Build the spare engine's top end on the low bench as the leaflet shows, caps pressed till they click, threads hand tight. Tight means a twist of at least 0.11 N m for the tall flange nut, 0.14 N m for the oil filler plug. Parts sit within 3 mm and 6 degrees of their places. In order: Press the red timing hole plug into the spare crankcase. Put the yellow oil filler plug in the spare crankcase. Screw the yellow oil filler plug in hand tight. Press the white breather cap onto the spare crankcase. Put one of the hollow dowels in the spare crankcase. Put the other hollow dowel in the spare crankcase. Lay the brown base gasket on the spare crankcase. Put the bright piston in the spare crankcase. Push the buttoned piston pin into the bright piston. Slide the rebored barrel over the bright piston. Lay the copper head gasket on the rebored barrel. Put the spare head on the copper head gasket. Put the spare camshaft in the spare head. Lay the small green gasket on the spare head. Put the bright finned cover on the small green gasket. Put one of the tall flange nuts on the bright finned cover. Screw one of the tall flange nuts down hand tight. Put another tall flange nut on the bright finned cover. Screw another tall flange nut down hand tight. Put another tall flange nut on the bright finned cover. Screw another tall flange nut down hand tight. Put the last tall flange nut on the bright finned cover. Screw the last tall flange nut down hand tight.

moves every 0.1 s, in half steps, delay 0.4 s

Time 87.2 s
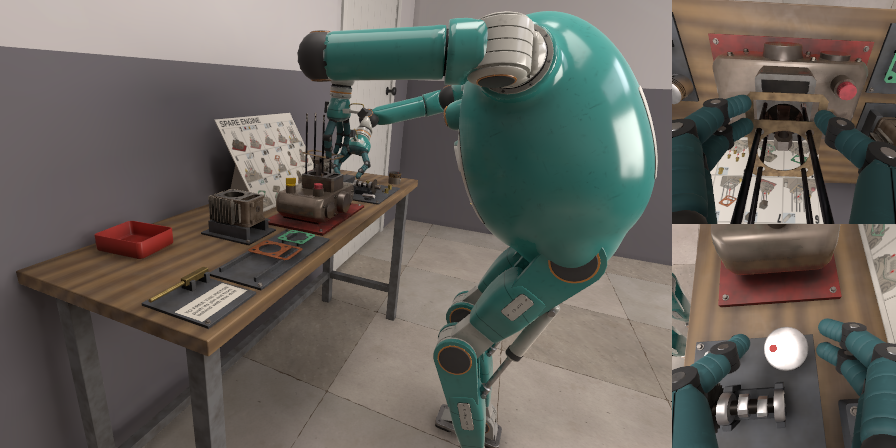C520 R514578594471575440410500544059t500461646i512538646m488537646e602513621 L500554538493600503457500410054t500536646i512464646m488464647e492495463

L499514502500498497500
hold
L500502500500502500500
L501502498500506500500
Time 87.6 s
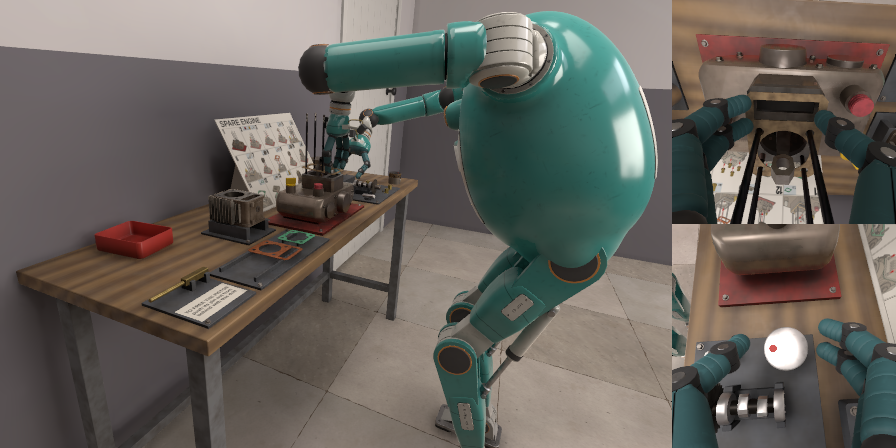C520 R514578594471575440410500544059t500461646i512538646m488537646e602513621 L500562538493600503457500410054t500536646i512464646m488464647e492499463

L501502498500502500500
L499502502500496500500
hold
L500500500500500500500
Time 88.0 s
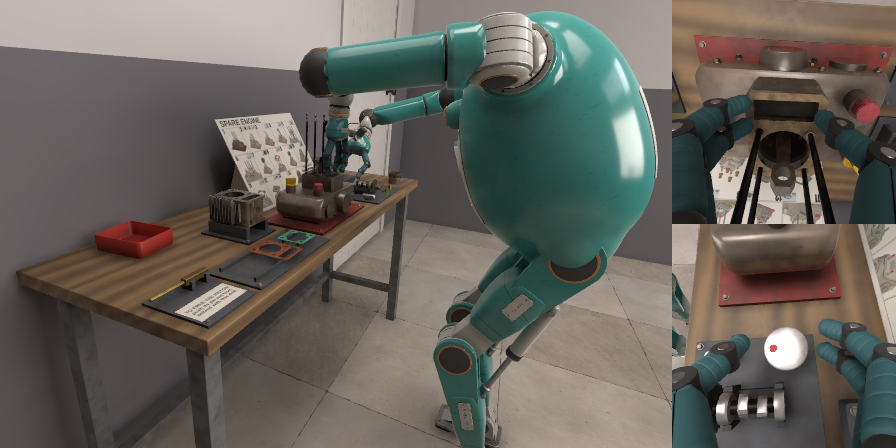C520 R514578594471575440410500544059t500461646i512538646m488537646e602513621 L500564539494600503456500410054t500536646i512464646m488464647e492500463

L501500498500502500500
hold
hold
R500516500499494502500 Lt500493499i500505500m500505499
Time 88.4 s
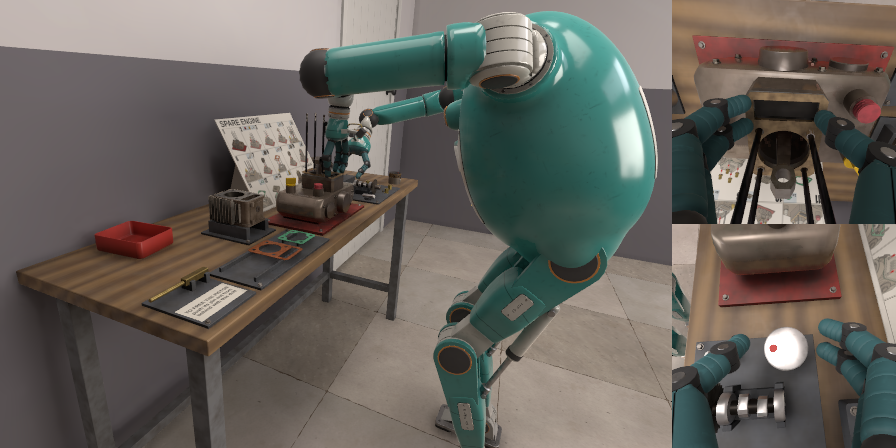C520 R514578594471575440410500544059t500461646i512538646m488537646e602513621 L500564539494600503457500410054t500536646i512464646m488465647e493500463

R499532502499488502500 L500500500500498500500t500501501i500498501m500498501
R498538499500490500500 Lt500517501i500484501m500484501
R497532500 Lt500526500i500474500m500475500
R502530501 L500500500500498500500t500524499i500476499m500476499
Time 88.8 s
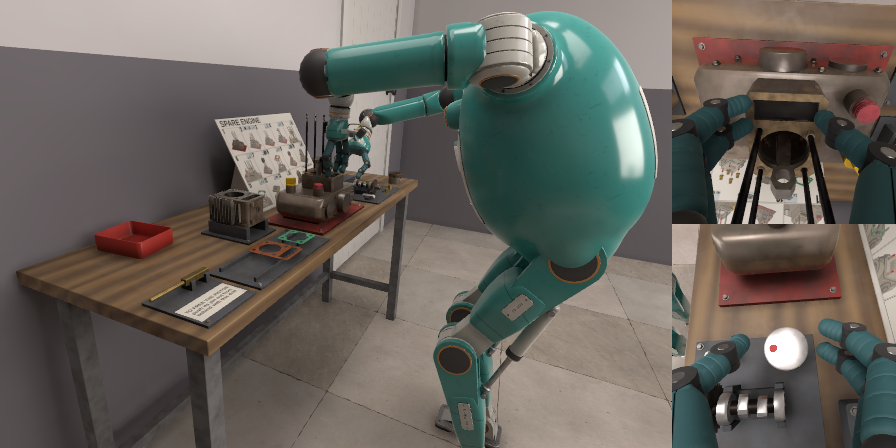C520 R514578594471575440410500544059t500461646i512538646m488537646e602513621 L500564538494600503456500410054t500536646i512464646m488465647e493500463

R502526501 L500498500t500516499
R500516500 L500494500500502500500t500507499
L504488498500504500500
L525472484
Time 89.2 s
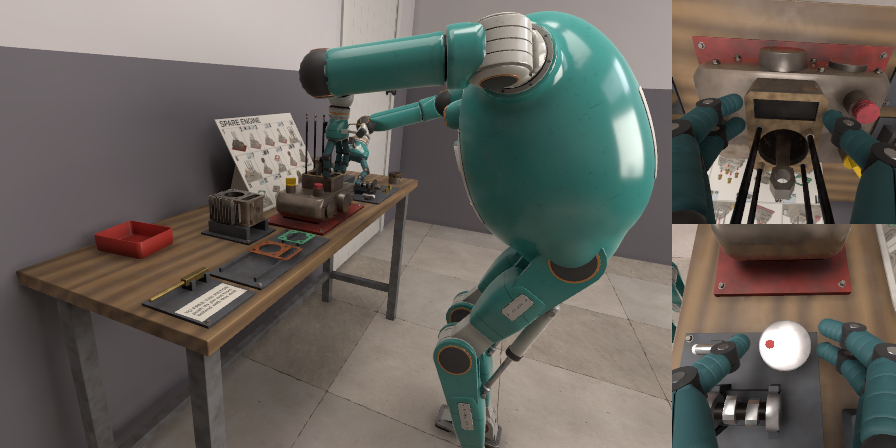C520 R513585594474574438408500538059t500461646i512538646m488537646e598518618 L500564538494600503457500410090t500554647i512446648m488447648e493500463

L543458466e490472477
L522456431
L487462402
L458470389
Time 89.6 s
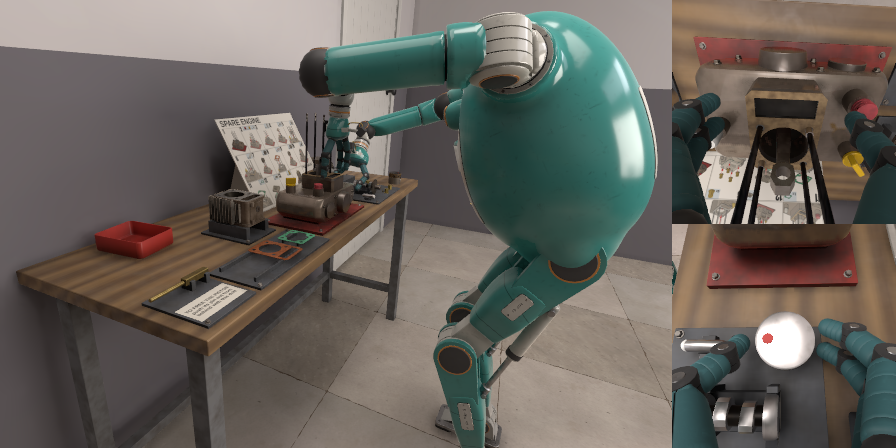C520 R514588594474574438408500538059t500461646i512538646m488537646e598520618 L501563538494600503457500410109t500564646i512437646m488438647e492499463

L441470398500498497500
L417474438502492491500
L397480481507488485500
L401488515508486486500
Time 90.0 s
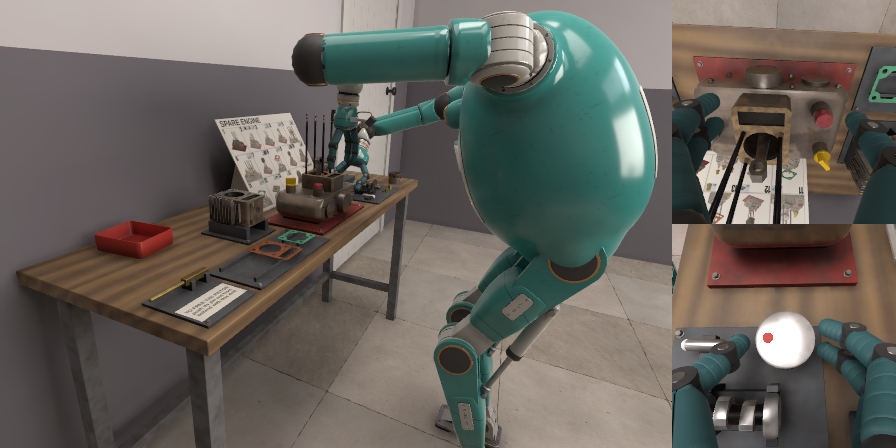C520 R514588594474574438408500538059t500461646i512538646m488537646e598519618 L504554525493600503457500410110t500564645i512437646m488438647e489494451

L421494528506488489500e498498522
L458496523502494494500
L487498510501498498500
hold
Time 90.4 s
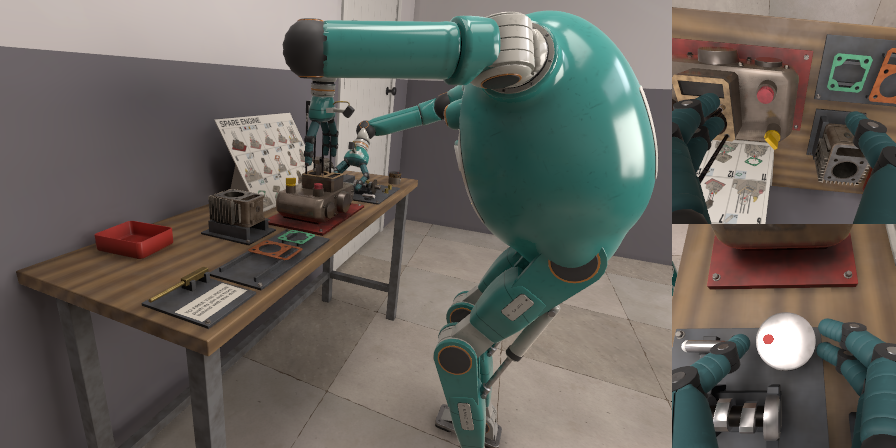C520 R514588594474574438408500538059t500461646i512538646m488537646e598519618 L488548511499600506461505408110t500564645i512437646m488438647e488491433

hold
Rt500504500i500496500m500496500
Rt500505500i500495500m500495500
Rt500505500m500495500
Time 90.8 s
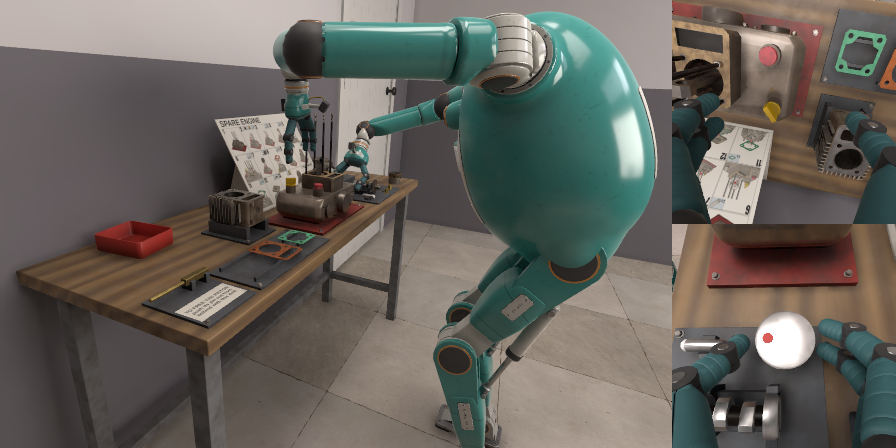C520 R514588594474574438408500538059t500461646i512538646m488537646e598519618 L477547515504600509467510406110t500564645i512437646m488438647e488491436

Rt500505500i500495500m500495500
Rt500505500i500495500m500495500
Rt500506500i500495500m500495500
Rt500502500i500495500m500499500
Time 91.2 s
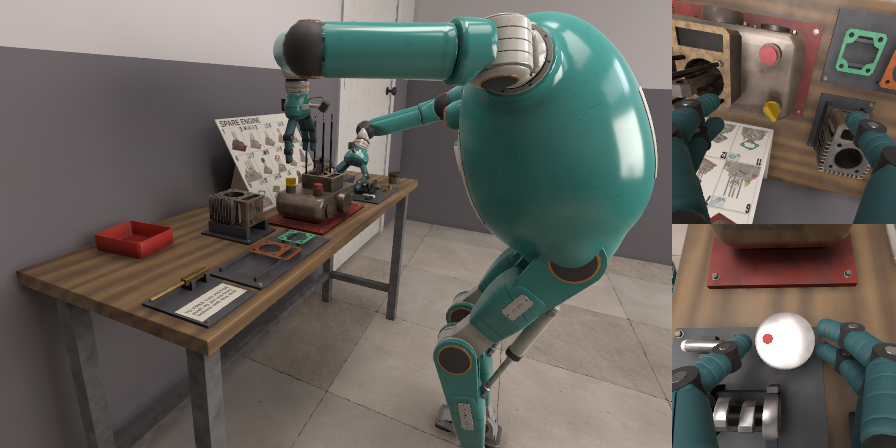C520 R514588594474574438408500538053t500464646i512534646m488534647e598519618 L477548515504600509467510406110t500564645i512437646m488438647e488491436

Rt500504499i500498500m500497500
Rt500511497i500493498m500492498
Rt500517495i500489497m500488497
Rt500517495i500488497m500487497
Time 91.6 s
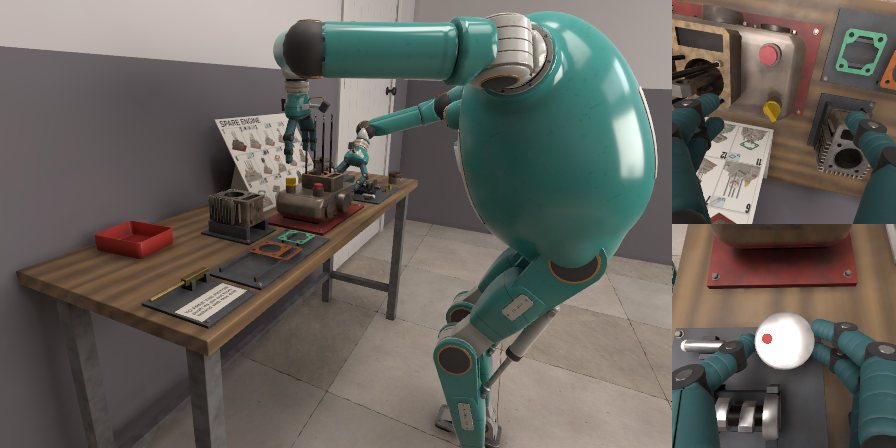C520 R514588594474574438408500538045t500468646i512530647m488530647e598519618 L477548515504600509467510406110t500564645i512437646m488438647e488491436

Rt500518495i500487497m500487497
Rt500517495
hold
hold
R500462500e504472511
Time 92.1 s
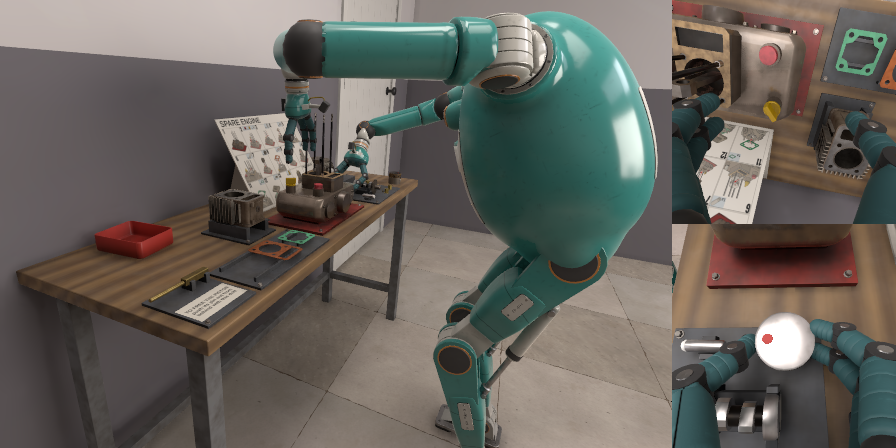C520 R514588594474574438408500538042t500470645i512529646m488529646e598520618 L477548515504600509467510406110t500564645i512437646m488438647e488491436

R500422500
R497390497
R499382489 L501502498
R494374479
R490376468e501440511
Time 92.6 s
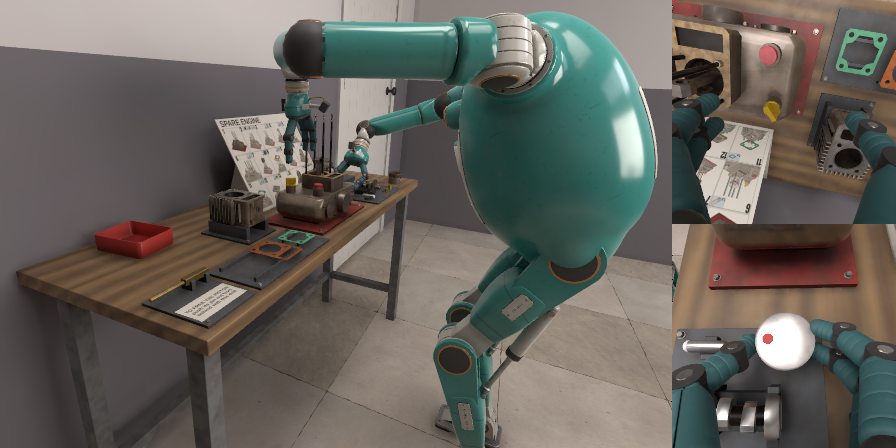C520 R514586594474574438408500538042t500470645i512529646m488529646e599518619 L477548515504600509467510406110t500564645i512437646m488438647e488491436

R487376462e494440508
R487380459498502499500
R486378457
R484380456
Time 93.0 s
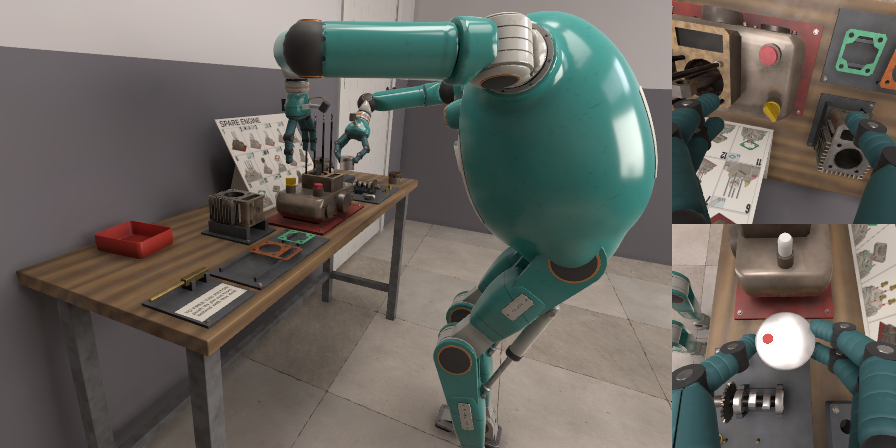C520 R513558591474575439408499539042t500470645i512529646m488529646e602502623 L477548515504600509467510406110t500564645i512437646m488438647e488491436

R480388448500500500500
R472398436e459460487
R457426416e444470480
R445456402500502500500
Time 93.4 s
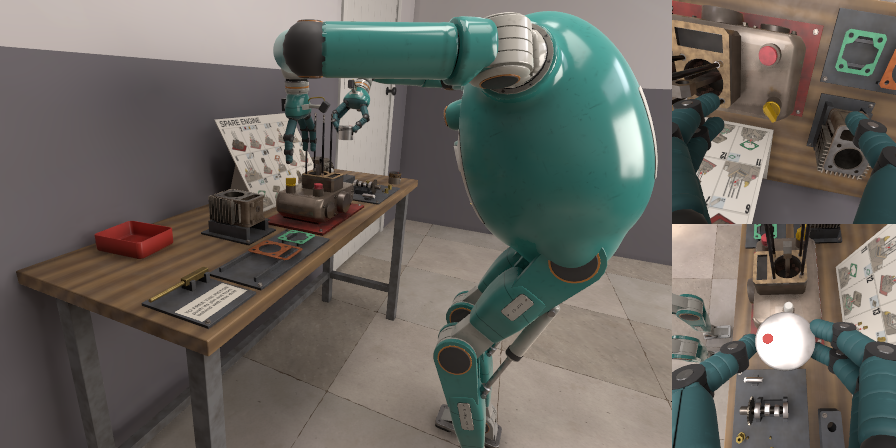C520 R510532582474575439408500540042t500470645i512529646m488529646e599491624 L477548515504600509467510406110t500564645i512437646m488438647e488491436

R439484391
R439500394499502502500
R454542417
R471584443e469536480
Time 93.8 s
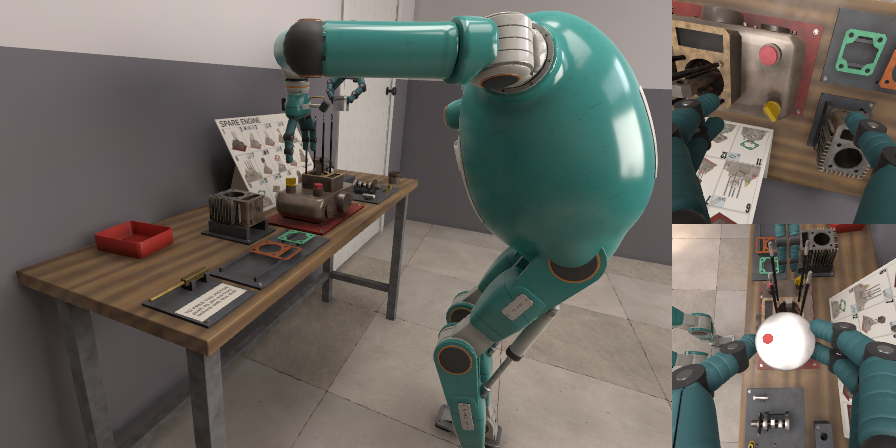C520 R502513567473575440408500540042t500470645i512529646m488529646e586485619 L477548515504600509467510406110t500564645i512437646m488438647e488491436

R487612472e491548492
R498618493
R500608503
R502584501
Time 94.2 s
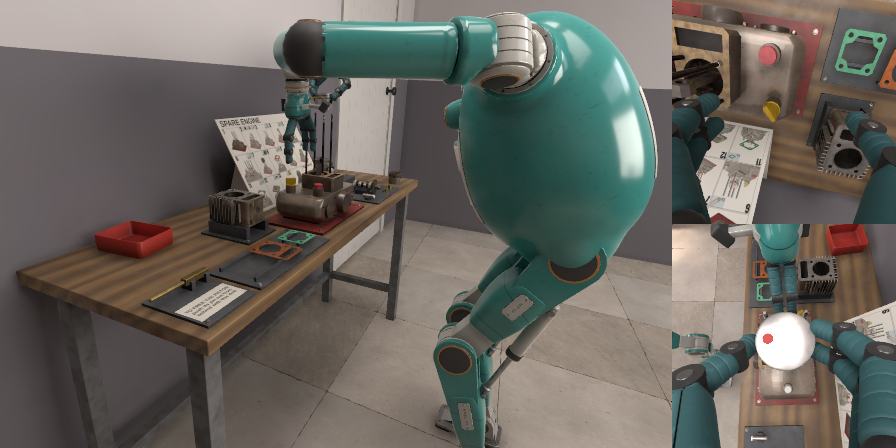C520 R491518546473575440409500541042t500470645i512529646m488529646e573489612 L477548515504600509467510406110t500564645i512437646m488438647e488491436

R500548500
R500516500
R500500500
hold
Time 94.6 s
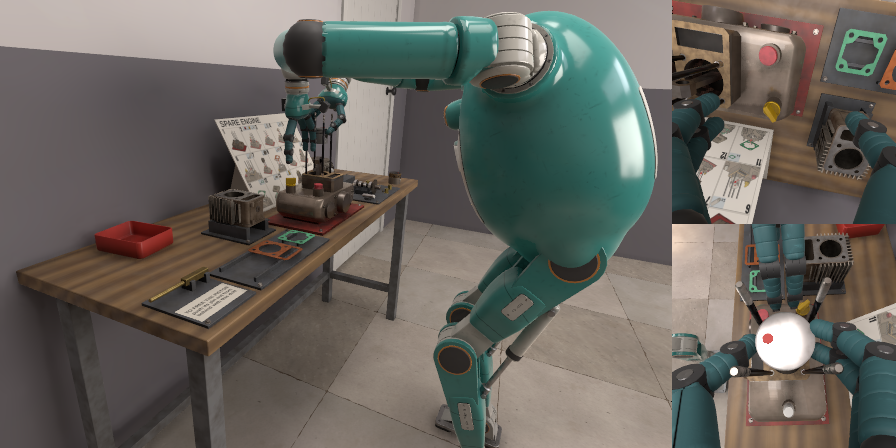C520 R490541544472575439409500541042t500470645i512529646m488529646e574501612 L477548515504600509467510406110t500564645i512437646m488438647e488491436

R502502501500498500500
R499508502496492502500
R497516500492488501500
R497524500494492501500
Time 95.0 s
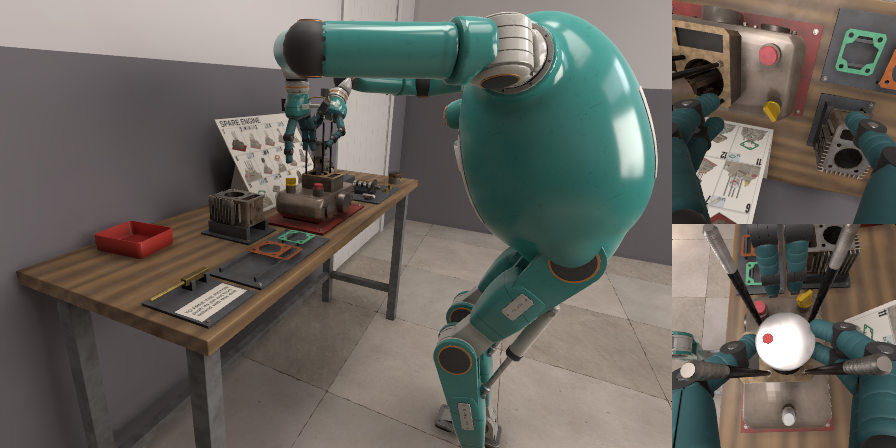C520 R490545544472575440409499541042t500470645i512529646m488529646e574502611 L477548515504600509467510406110t500564645i512437646m488438647e488491436

R500528500497496500500
R500526500 L500500500
R500524500
R500522500
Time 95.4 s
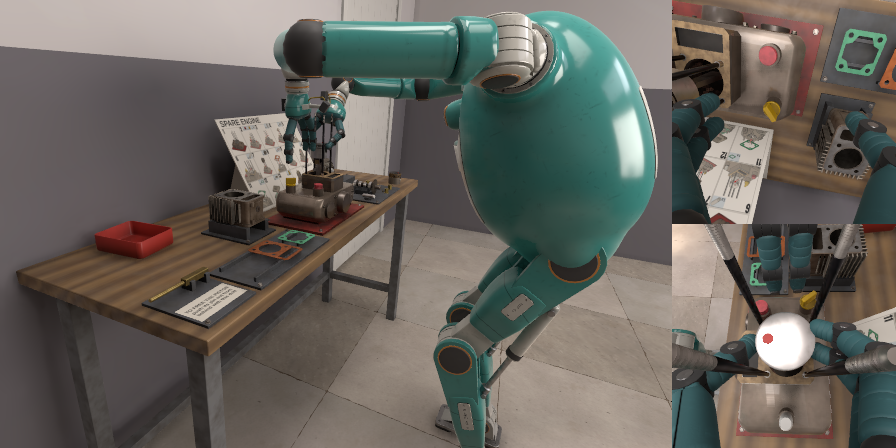C520 R490548544476572435407500536042t500470645i512529646m488529646e574505610 L477548515504600509467510406110t500564645i512437646m488438647e488491436

R502516501
R502508501
R500502500
hold
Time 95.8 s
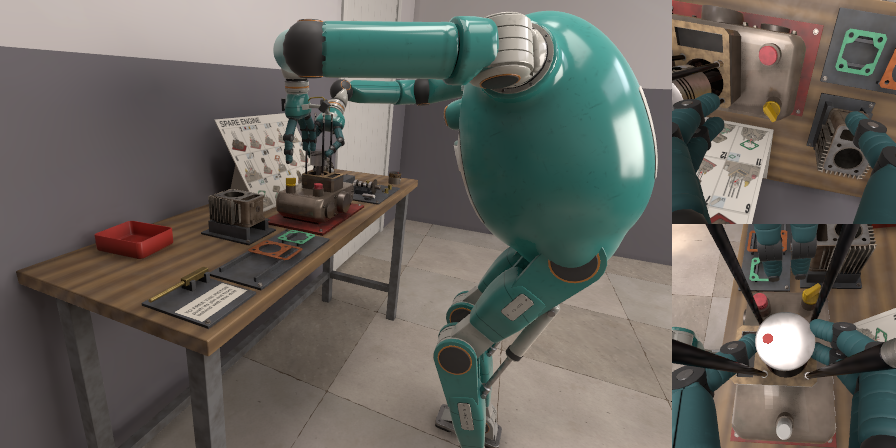C520 R490553544476572435406500535042t500470645i512529646m488529646e574509609 L477548515504600509467510406110t500564645i512437646m488438647e488491436

hold
Rt500516496m500487497
Rt500507500i500495500m500494500
Rt500489505i500508503m500508503
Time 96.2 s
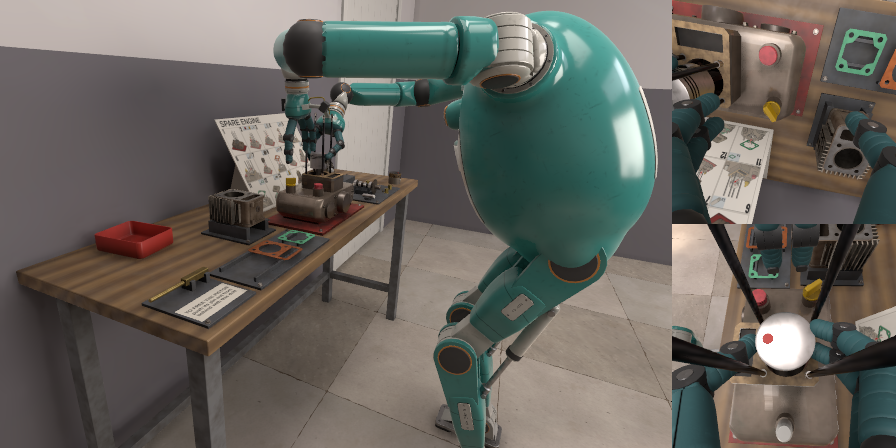C520 R490554544476572435406500535042t500470645i512529646m488529646e574509609 L477548515504600509467510406110t500564645i512437646m488438647e488491436

Rt500467504i500528504m500528504
Rt500459500i500537502m500542500
Rt500468496i500535497m500536497
Rt500482495i500521496
Rt500494498
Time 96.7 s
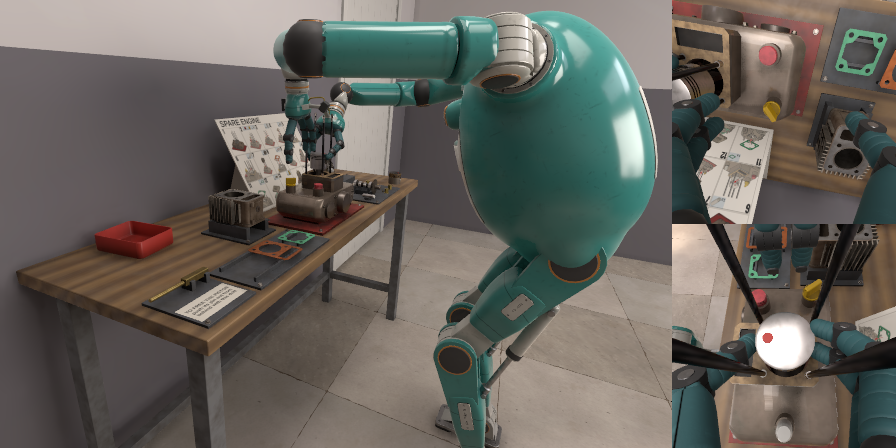C520 R490554544476572435406500535050t500466648i512533648m488533648e574509609 L477548515504600509467510406110t500564645i512437646m488438647e488491436

Rt500496499m500503499
Ri500502499
R502498504t500504499i500497499m500496499
R509486520t500512500i500489500m500488500e513484513
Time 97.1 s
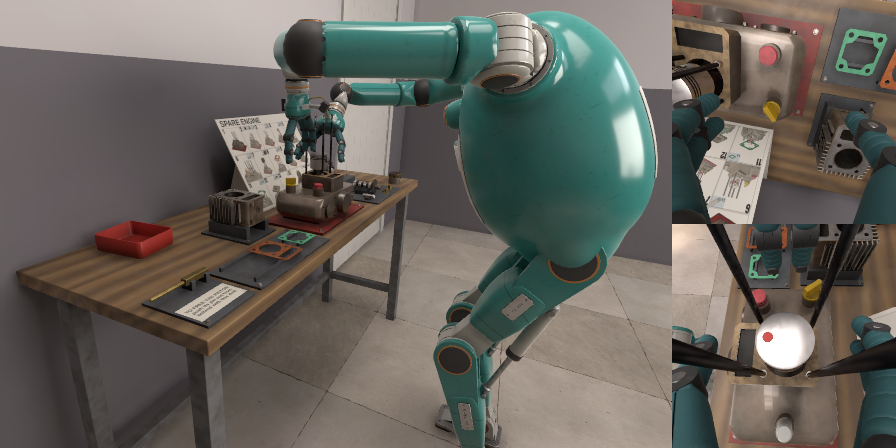C520 R490554544476572435406500535126t500428646i512571648m488572647e574509609 L477548515504600509467510406110t500564645i512437646m488438647e488491436

R519474541i500489500m500488500
R528472561t500510500i500489500m500489500
R539484573500504497500t500507499i500490499m500489499
R551500567505524481500t500506500i500490500m500489500
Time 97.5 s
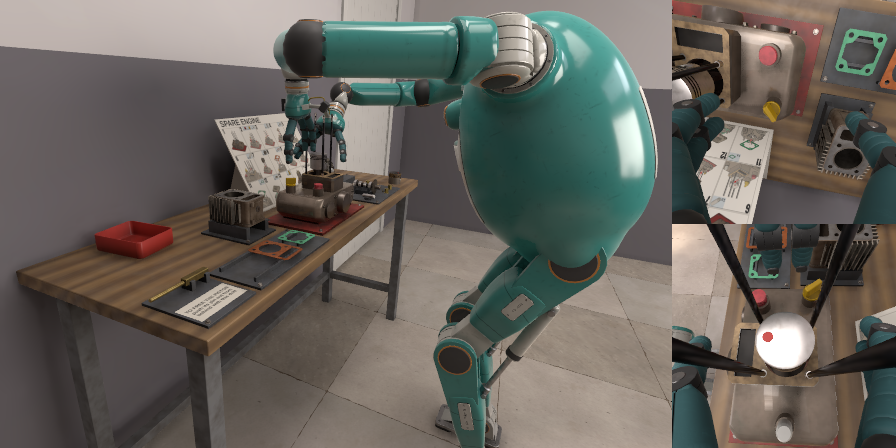C520 R490554544476572435406500535126t500426646i512573647m488573647e574509610 L477548515504600509467510406110t500564645i512437646m488438647e488491436

R563516553510548462500t500505500i500489500m500488500
R569526542512564456500t500506500i500488499m500487497
R571528542511570458500t500507500i500489496m500488493e558450526
R572530545511574460500t500508500i500488490m500487487e555450521
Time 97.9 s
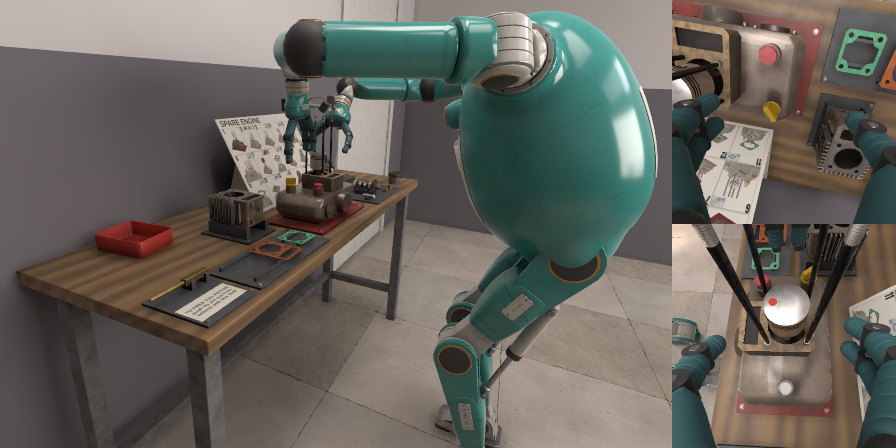C520 R496550556475572435407501536101t500440646i512558647m488557647e582505615 L477548515504600509467510406110t500564645i512437646m488438647e488491436

R570532544512576466500t500509499i500487485m500488487
R565536537511574470500t500509496i500489488m500489491
R557538528509570476500t500509492i500490493m500490496
R543536520508560483500t500509489i500490498m500491499
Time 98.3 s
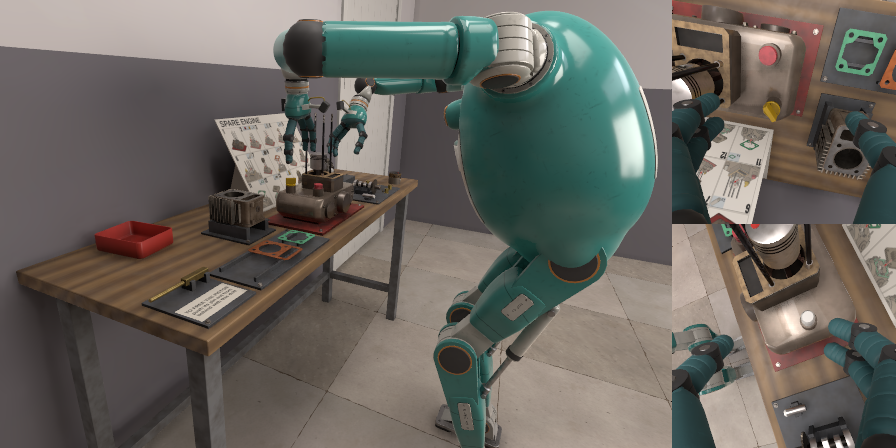C520 R510555567474584453434520572079t500447646i512544646m488542644e595496622 L477548515504600509467510406110t500564645i512437646m488438647e488491436

R533532514506548489500t500512487i500488499m500489499
R527532509506542492500t500510491i500489500m500494500
R524532509505540494500t500508495i500495500m500495500
R522534505505540497500t500506499i500497500m500497500
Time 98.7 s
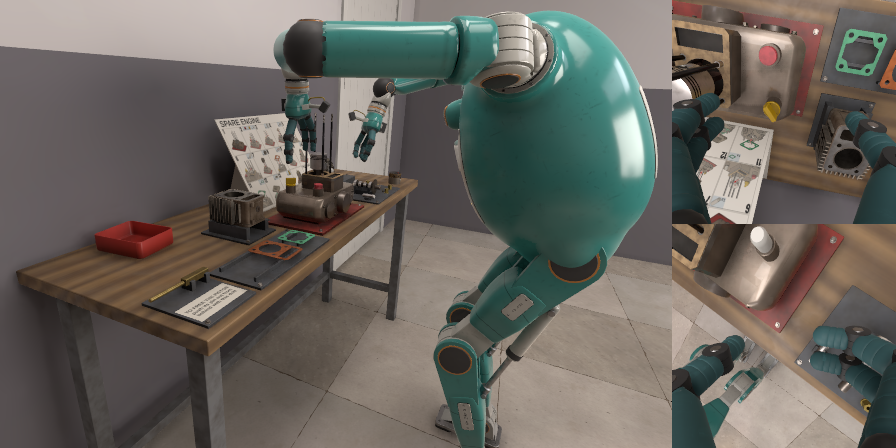C520 R524562576473593475485522597053t500458642i512529631m488528631e604490625 L477548515504600509467510406110t500564645i512437646m488438647e488491436

R520536504505538497500t500505500
R519536502505538497500t500508500
R517536501506536499500i500499500
R516532500504532501500t500506500e511566493
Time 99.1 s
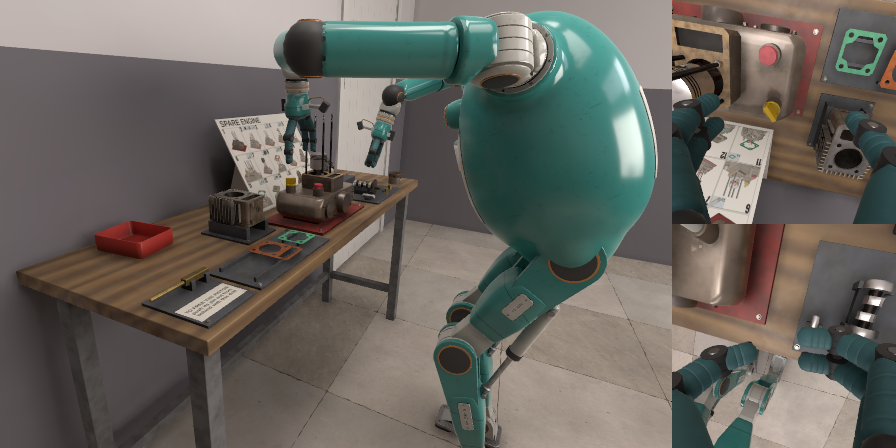C520 R530569579473596489519517597030t500471630i512518631m488519631e606491625 L477548515504600509467510406110t500564645i512437646m488438647e488491436

R513526497504526501500t500500499m500499500e531610487
R513526500504526501500t500502499i500497499m500497499e541634474
R513530503503528503500t500501500i500499500m500499500e546644455
R516534503505532504500t500504499i500498499m500498499e547644438
